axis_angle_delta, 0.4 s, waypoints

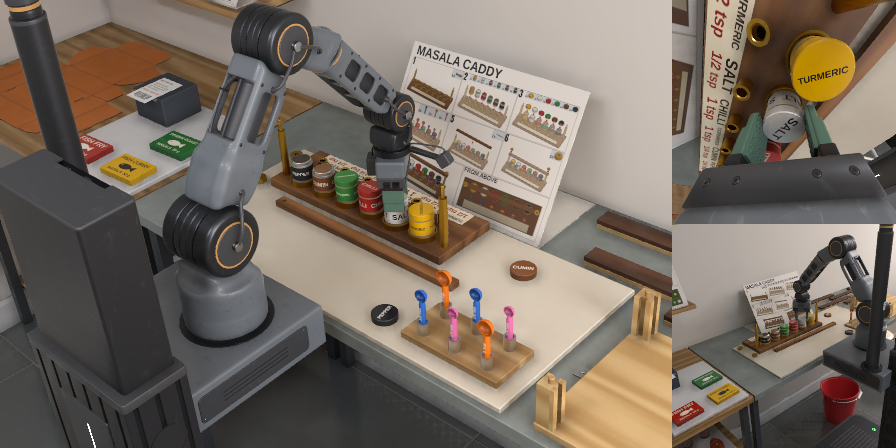R 490 10 92, 1 0 -100, -81 -58 -1, 47. Base. Camera -668 -1101 1096, 56 62 -55, 70 -71 -9

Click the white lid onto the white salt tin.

position: -0.1 0.0 -0.4; rotation: 0.85 0.53 -0.04 0.1; gripper: 3.7
base: 0.0 0.0 0.0
